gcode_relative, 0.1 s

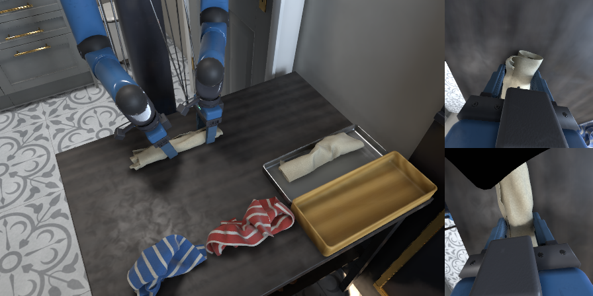R 430 -126 16, 0 31 -95, 100 0 0, 55. L 429 0 13, 0 -11 -99, 100 -1 0, 55. Base. Camera 1106 -290 790, -58 30 -76, 46 89 -1

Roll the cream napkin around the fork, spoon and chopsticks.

T1 G91 G1 X0.0 Y0.0 Z0.0 A0.0 B0.0 C0.0 S52.0
T2 G91 G1 X0.0 Y0.0 Z0.0 A0.0 B0.0 C0.0 S52.4
